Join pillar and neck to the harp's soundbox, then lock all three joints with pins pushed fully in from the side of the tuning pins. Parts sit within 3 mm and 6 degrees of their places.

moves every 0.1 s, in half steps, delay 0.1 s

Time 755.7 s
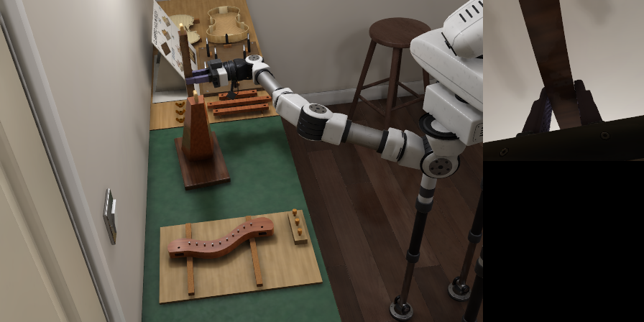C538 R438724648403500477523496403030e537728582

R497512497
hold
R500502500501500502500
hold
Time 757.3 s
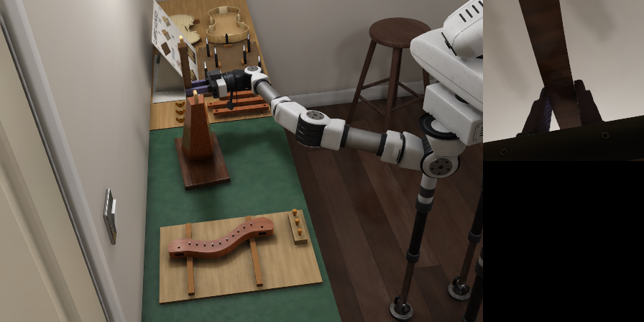C538 R437733648402500478522497402030e536732581

R500514500
R500508500
hold
hold
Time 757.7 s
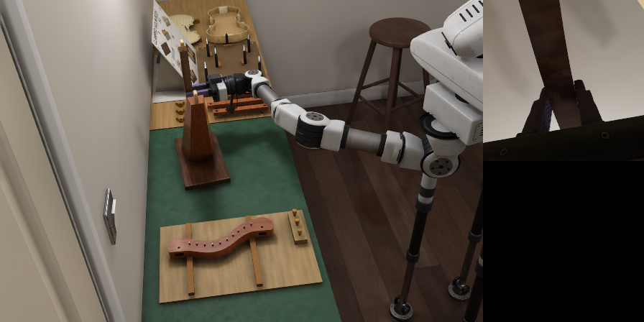C538 R437736648402499478522497402030e536733580

hold
R500504500500500500522
hold
hold
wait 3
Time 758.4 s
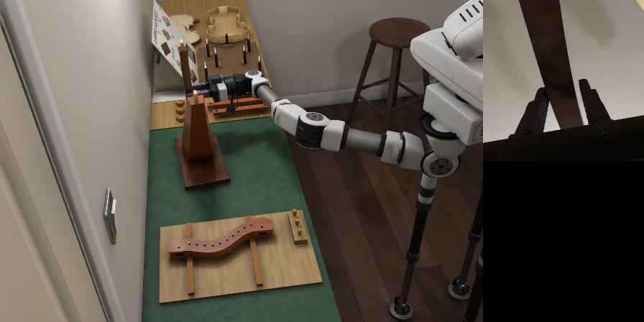C538 R437737648402500478522497402048e536734580

R500500500
hold
R506500500
R518500503
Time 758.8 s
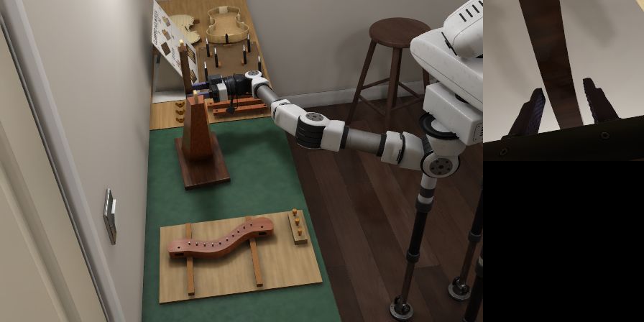C538 R437737648402500478522497402052e536734580

R535500506
R551500510
R551500512e500490494
R543500511
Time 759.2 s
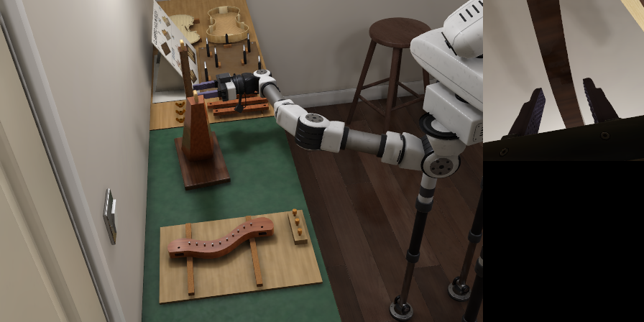C538 R447737650402500479521498402052e535732578

R526500505
R511500501
hold
hold
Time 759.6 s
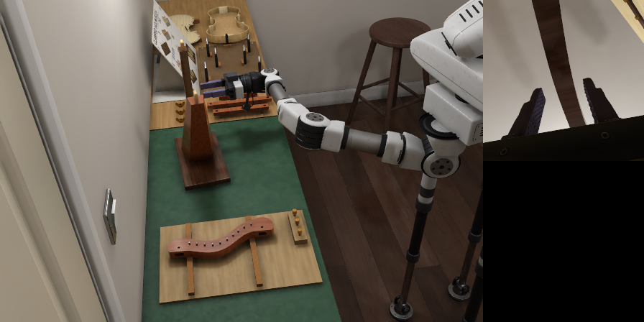C538 R451737650402500478522498402052e535732577

R513502486498502499516
R528504467493506496500
R541504442481518493500e495468395
R552504427472530489500e504454355
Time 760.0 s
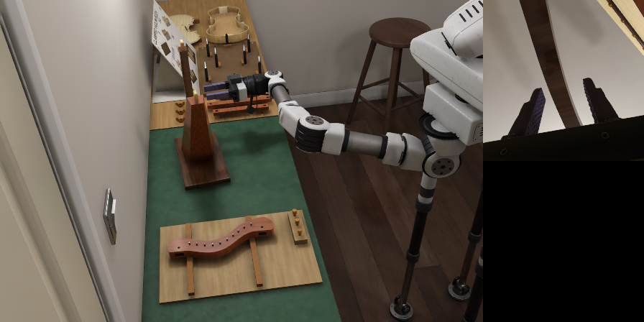C538 R456737644401501485515490402052e534729565

R552506414463540486500e521446336
R549510411456546484500
R544514408453550482500e559468323
R537514406453550482500e573490327
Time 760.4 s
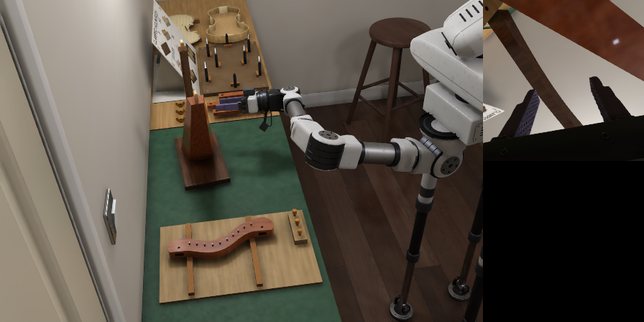C538 R466739628401510512485464408068e539720538

R527514400454550484500e590490343
R523514400454550484500e600484365
R516512404456548484500e599472396
R511512407458546485500e601426439
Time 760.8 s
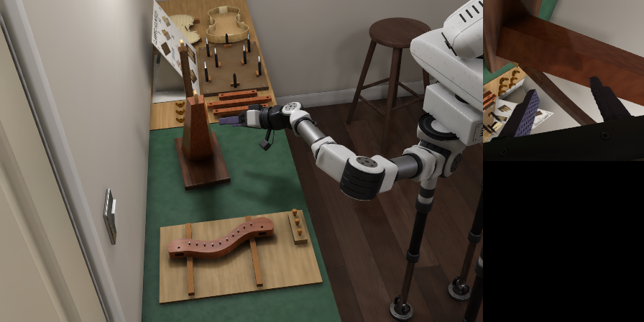C538 R472742606413531539450441437068e557717505

R504510420465540487500e589402478
R500508435474530491500e565418502
R495506447479524493500e537462500
R496506449477522494500e513516480
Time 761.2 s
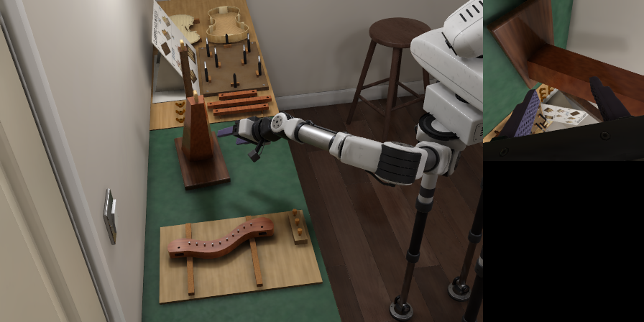C538 R472745589430550551431434471068e576700497

R496510443474526491500e492574457
R495518426468534489500e478608454
R494524414461540486500e476590474
R491528405456546486500e472552498
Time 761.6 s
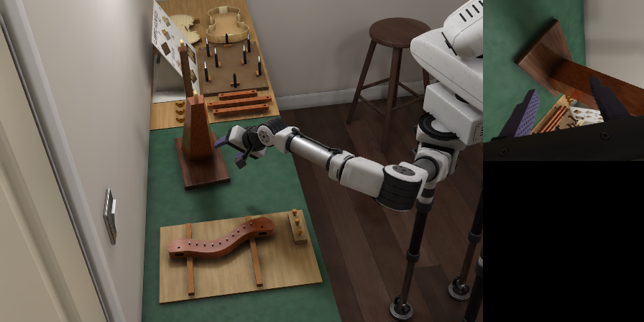C538 R471748573447567551423437503068e573718489

R491528396454550484500e468524513
R489532389451550483500e465508525
R488534387451550483500e459494537
R488534387451550483500e457488544
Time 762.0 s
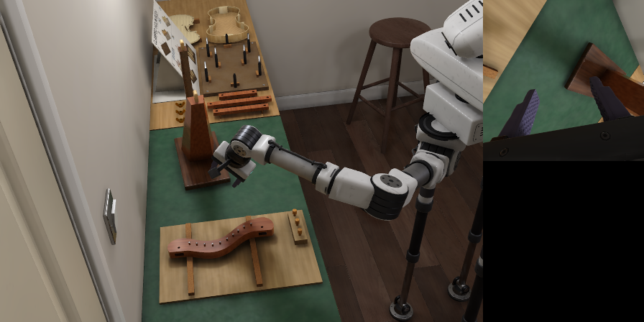C538 R470754553471586542425452546068e568721491

R487536385449548483500e457488546
R487538385450548485500e459490545
R488536387452546487500e462494542
R490534403461534488500e472502531
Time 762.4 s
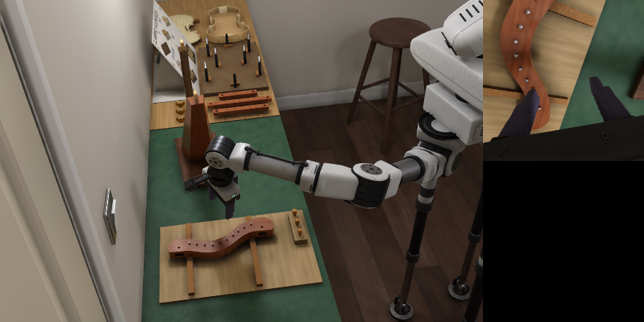C538 R467762529493598517445482582068e559720500

R493530427472522491500e483504520
R495528456484512496500
R496524480492506500500
R498516494
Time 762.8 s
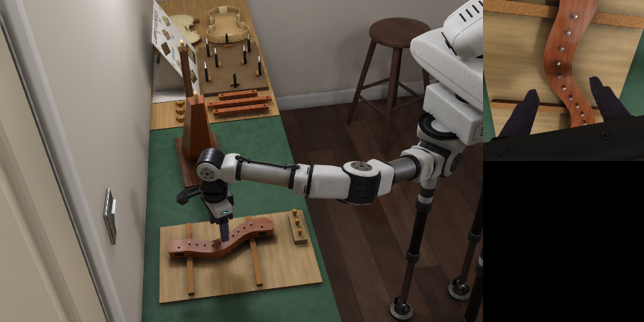C538 R466769515500600501458499591068e555722504

hold
hold
hold
R500520500
R502540499498500499500
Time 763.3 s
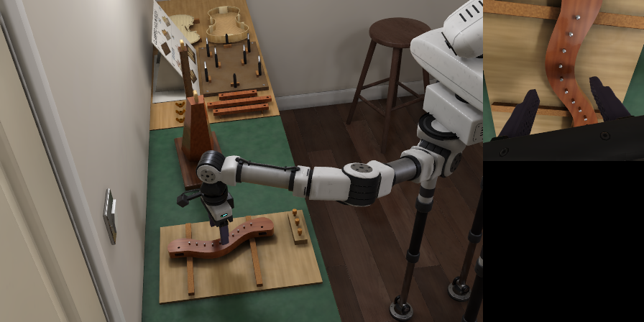C538 R466770515499600500458499591068e555723504

R502554499
R500554500e502520491
R500546500e500516494
R500534500e499512496
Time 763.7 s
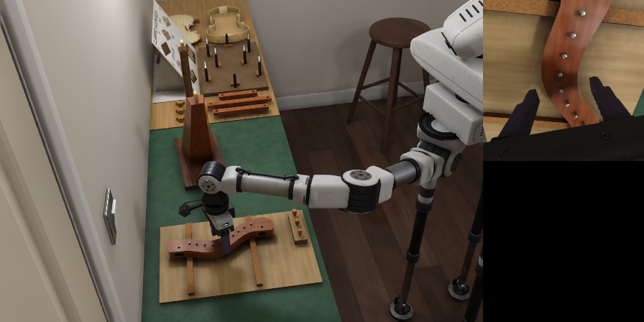C538 R466781515500600499458501591068e555727502

R500518500
R500506500
hold
R500500500500500500460
R500500500500500500460
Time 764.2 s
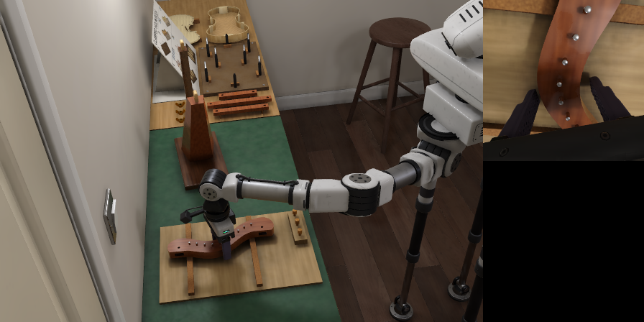C538 R466785515500600499458501591068e555728502

R500500500500500500460
hold
R500500500500500500460
R500500500500500500460
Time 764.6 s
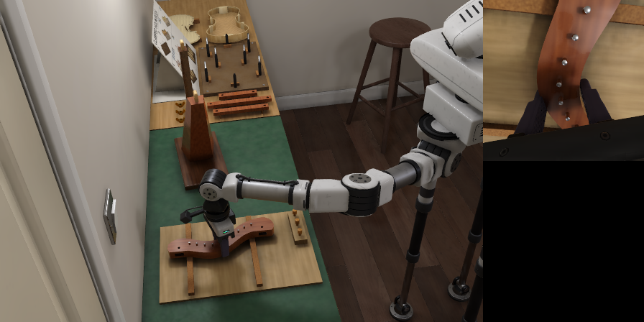C538 R466785515500600499458501591042e555728502

R500500500500500500490
R500500500500500500490
R500492500500500500490
R500476500
R500456500
R500440500
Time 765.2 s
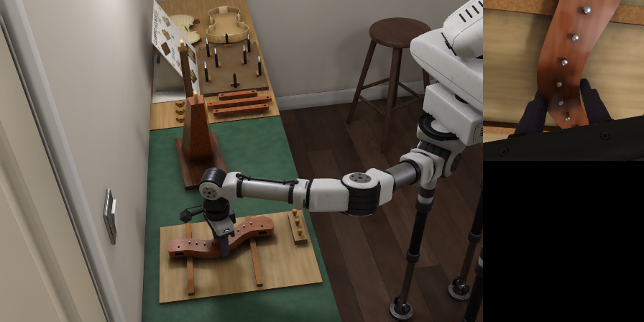C538 R466783515500600499458501591042e555727502

R500438500
R501444502e498472513
R501462502e497476511
R500482500
